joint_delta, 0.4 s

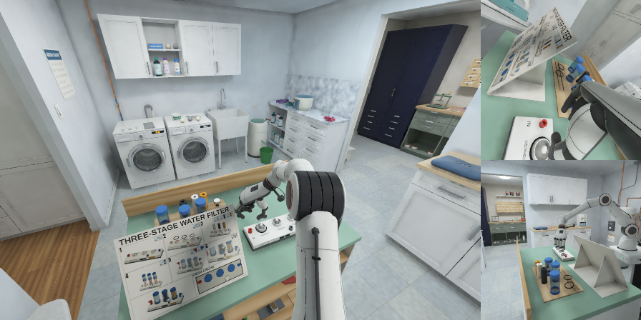R joints 17 37 84 18 78 -130, 666 -45 963, -2 -1 -100, 29 96 -2, 33, tips 22 29 163, 22 105 165, 8 62 106, -14 57 94, -31 55 85. Torso joints 550. Base. Camera 32 137 1644, 86 -18 -48, -20 -98 0

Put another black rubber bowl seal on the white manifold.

R396430556555316791498t500501496i500498495m500500500r500500500l500500499 B500500500
